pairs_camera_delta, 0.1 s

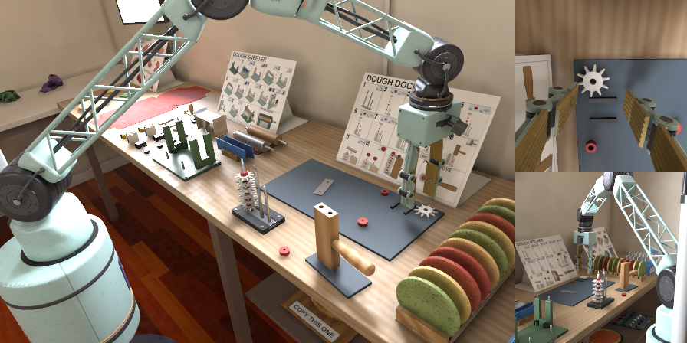R 413 53 1007, 10 86 50, -85 34 -40, 70. Camera 672, -13 -86 -50

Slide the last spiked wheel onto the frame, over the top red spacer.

position x=+17 y=+8 z=+2 rotation rx=-0.1 ry=+0.7 rz=-1.4
